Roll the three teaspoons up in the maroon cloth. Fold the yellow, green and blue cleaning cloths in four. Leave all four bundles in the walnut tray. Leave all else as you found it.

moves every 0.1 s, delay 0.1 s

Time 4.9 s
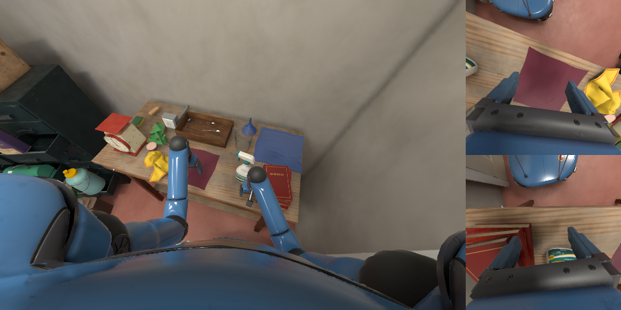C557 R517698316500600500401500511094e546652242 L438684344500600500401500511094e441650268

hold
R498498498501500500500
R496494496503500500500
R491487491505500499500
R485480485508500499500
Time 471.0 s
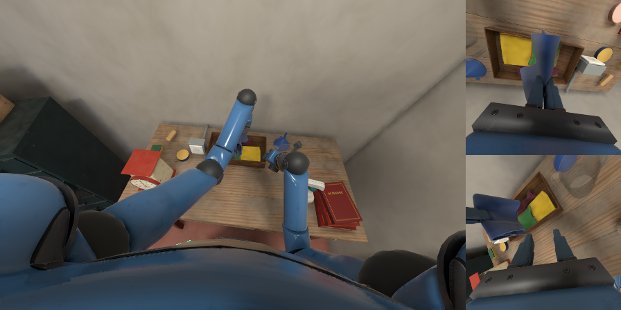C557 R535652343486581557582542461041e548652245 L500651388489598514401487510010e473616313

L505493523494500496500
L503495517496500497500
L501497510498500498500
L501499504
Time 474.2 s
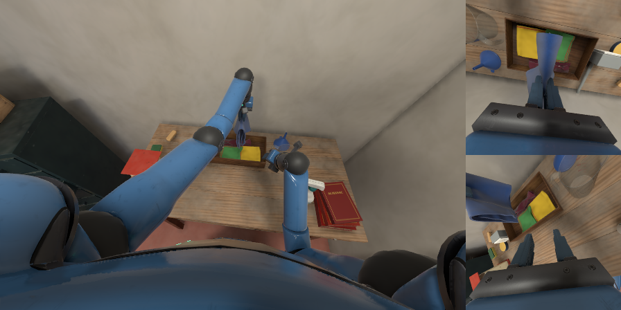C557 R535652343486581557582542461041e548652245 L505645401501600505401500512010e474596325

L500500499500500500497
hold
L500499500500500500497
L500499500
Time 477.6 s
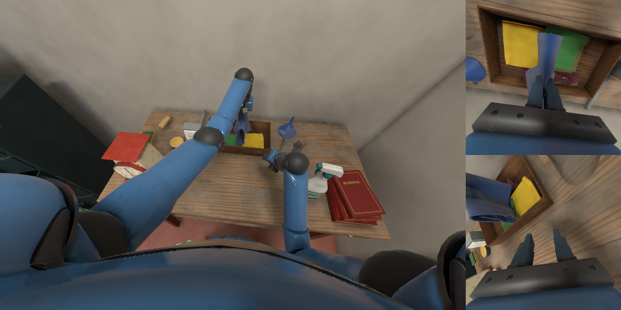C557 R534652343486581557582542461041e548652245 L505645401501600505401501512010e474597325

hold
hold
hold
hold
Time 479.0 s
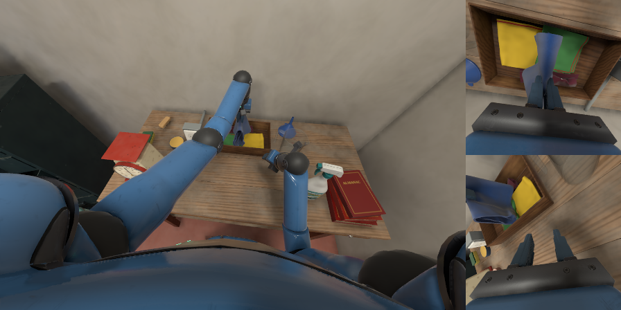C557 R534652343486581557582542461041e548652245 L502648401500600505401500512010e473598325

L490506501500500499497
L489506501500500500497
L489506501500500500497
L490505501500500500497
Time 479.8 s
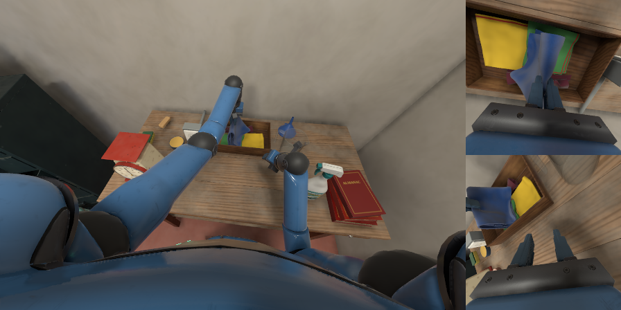C557 R534652343486581557582542461041e548652245 L492654402499600505401498512010e467603324

L492504501
L495502500
hold
hold
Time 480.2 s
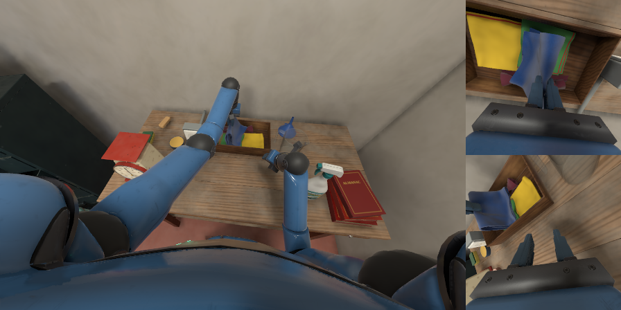C557 R534652343486581557582542461041e548652245 L490655403499600505401499512010e466604324

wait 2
L498501500500500501500
L496503500
L494506501
L490509501501500501500
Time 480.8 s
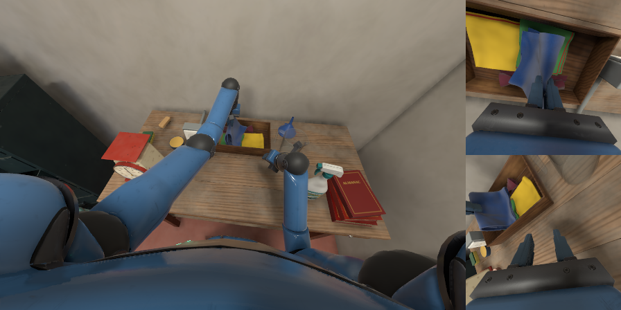C557 R534652343486581557582542461041e548652245 L489656403498600505401497512010e466604324

L489510501
L489510501500500501500
L489509501500499501500
L490510500501499502500
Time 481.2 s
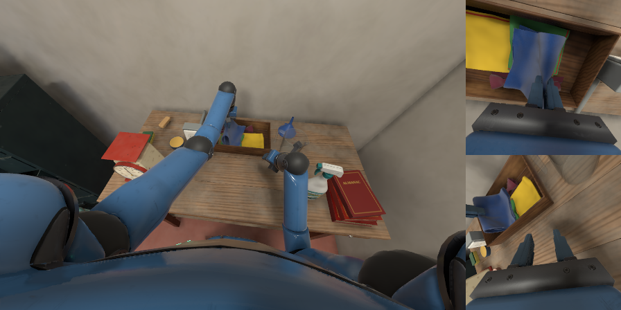C557 R534652343486581557582542461041e548652245 L485660403497600505401496512010e464606323

L490511500
L490511501501500501497
L489510501501500502500
L490510500501500502497
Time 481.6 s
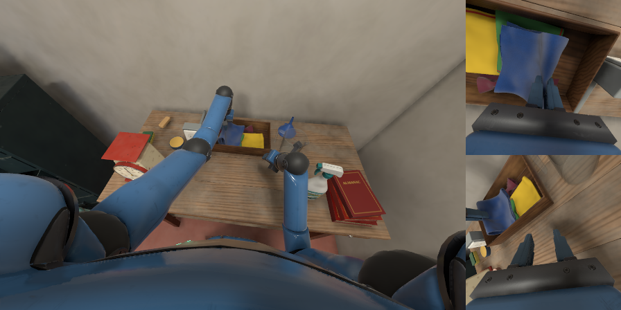C557 R534652343486581557582542461041e548652245 L479666404494600507401493511010e462609322

L490511500501500502497
L490511501501500502497
L490511501501500502497
L490511500501500502497
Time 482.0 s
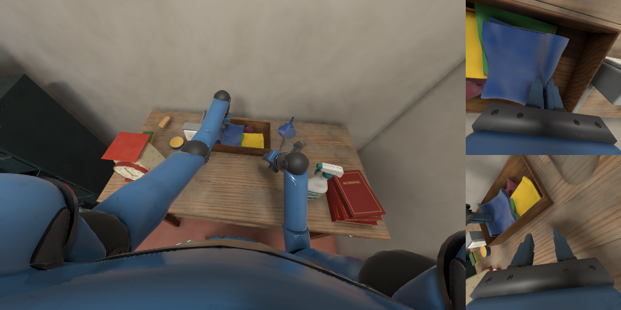C557 R534652343486581557582542461041e548652245 L475671404491599508401490511010e460611322

L490511500500500503497
L490511501500500503500
L490510501501500503500
L491510500501499503497
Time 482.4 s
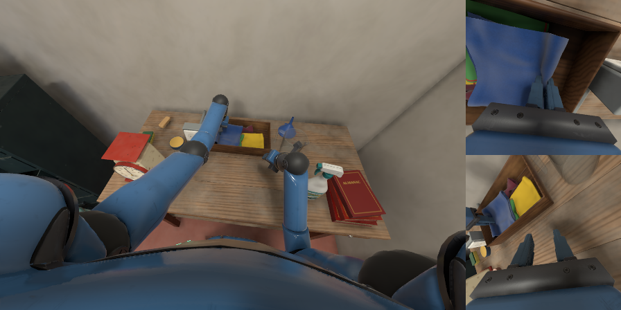C557 R534652343486581557582542461041e548652245 L470676404487599508402486511010e459611322

L493508500
L496504500500500501497
L498502500
L499500500500500501497
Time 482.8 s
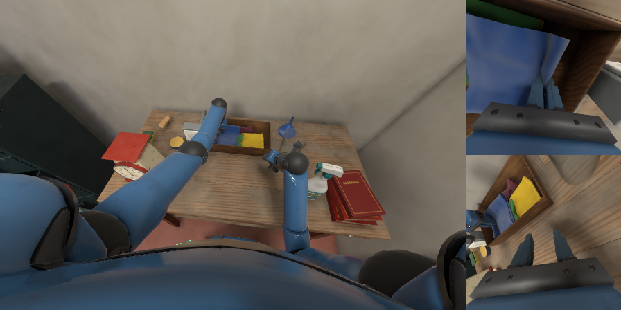C557 R534652343486581557582542461041e548652245 L468679404485598509402484510010e459611322

hold
L500499500500500500497
L500500500500500500497
L500500500500500500497
L500500500500500500518
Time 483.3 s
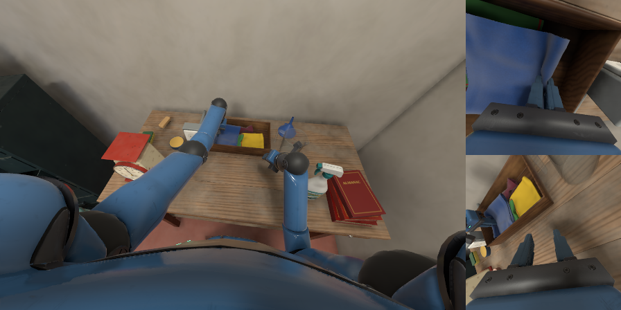C557 R534652343486581557582542461041e548652245 L468679404485599509402484510010e459611322

L499499500
L499498500
L498497500
L498496500
L498494500
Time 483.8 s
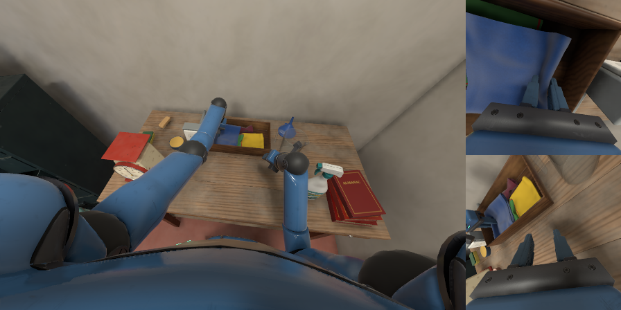C557 R534652343486581557582542461041e548652245 L467679405485599509402484510028e458611322

L498493499
L498492499500501499500
L499492500
L499492500
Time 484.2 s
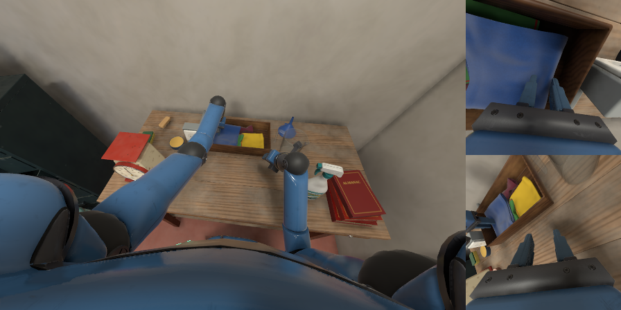C557 R534652343486581557582542461041e548652245 L466675405486599509402485511028e458612321

L499492499
L499491499
L500492500500500499500
L500493500
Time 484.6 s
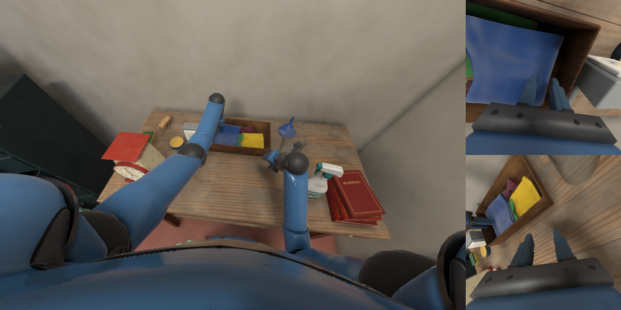C557 R534652343486581557582542461041e548652245 L466672404486599509402485511028e457613321

L499494499
L499496500
L500498500
hold
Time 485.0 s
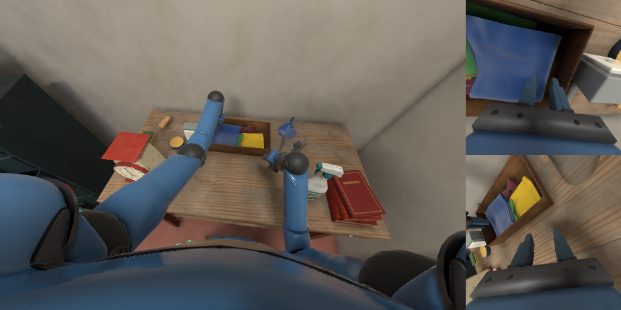C557 R534652343486581557582542461041e548652245 L466670404487599509402486511028e457613321

hold
L500499500
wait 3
L500495498500500499500
L499489497501500498500
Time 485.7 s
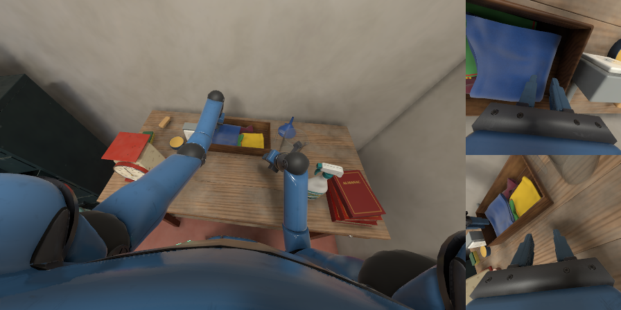C557 R534652343486581557582542461041e548652245 L466669404487599509402486511028e457613320

L498480494504500498500
L498472490505500497500
L497470487506500496500
L496473485507500496500
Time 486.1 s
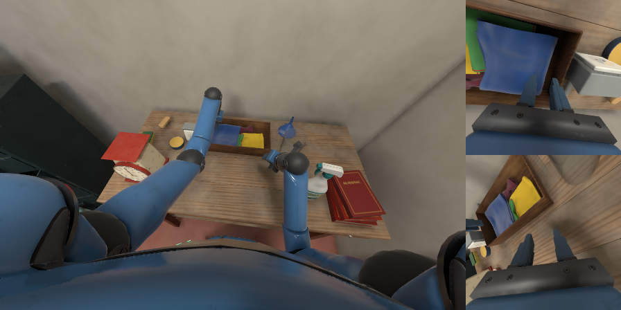C557 R534652343486581557582542461041e548652245 L465661402491599514401489511028e455619317

L495477480509500496500
L493479477510501495500
L493481475510501495500
L493482474510501496500
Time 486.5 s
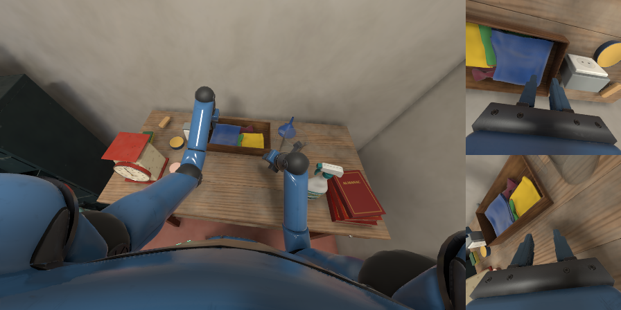C557 R534652343486581557582542461041e548652245 L463649392499596529401495510028e451632304

L493483474510501496500
L492484474510501496500
L491488473510501497500
L491491471509500498500
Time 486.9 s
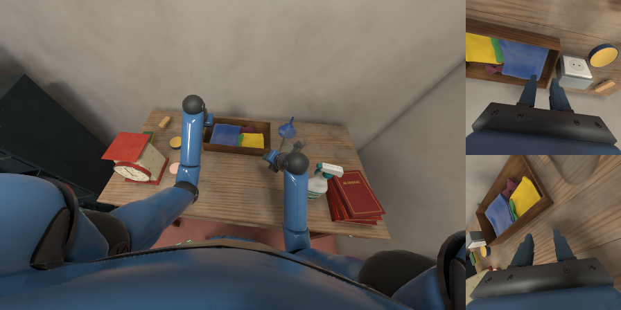C557 R534652343486581557582542461041e548652245 L460642382504590543401499511028e448639295

L490493470509500498500
L489494470509500499500
L489495470509500499500
L490495472508500499500
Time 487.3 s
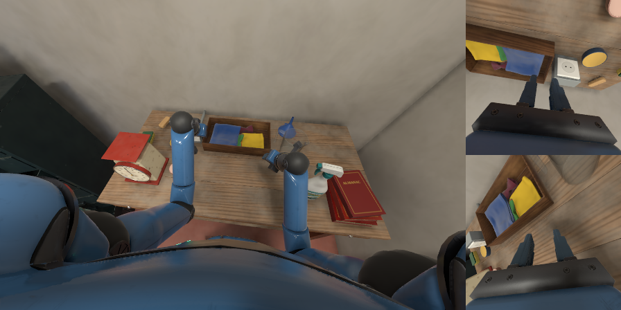C557 R534652343486581557582542461041e548652245 L455638367507582557401500512028e444648276

L493497479506500499500
L496498488
L498499495501500500500
hold
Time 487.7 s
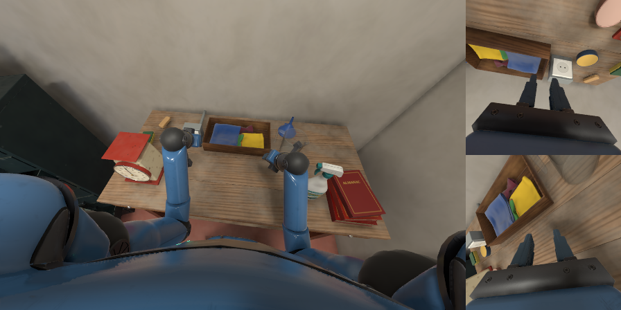C557 R534652343486581557582542461041e548652246 L452637359508577563401500512028e443650268

hold
hold
R500497499501500500540 L500500499500500500540
R500495499502500501540 L500499499501500500540
